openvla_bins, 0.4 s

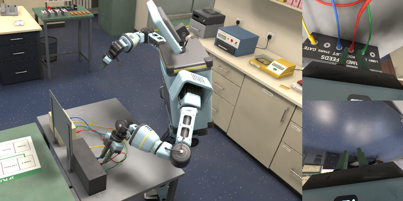R -342 -230 2152, -57 59 57, -28 52 -81, 29. L -237 292 1544, -51 83 22, 54 51 -67, 26. Base. Camera 1196, 11 -83 -54

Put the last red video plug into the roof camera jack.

128 128 128 128 128 128 66 171 102 110 128 128 129 77 128 128 128
